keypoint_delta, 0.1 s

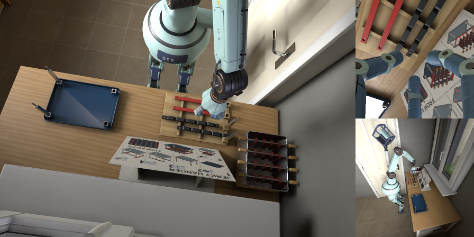R 194 770 281, -2 100 0, -13 -1 -99, 36, tips 0 -26 146, 22 13 147, -23 13 147. Base. Camera 993, 10 95 31, 99 -10 0

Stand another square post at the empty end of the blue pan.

R553507497503500505502500496t500500500i500500500m500500500
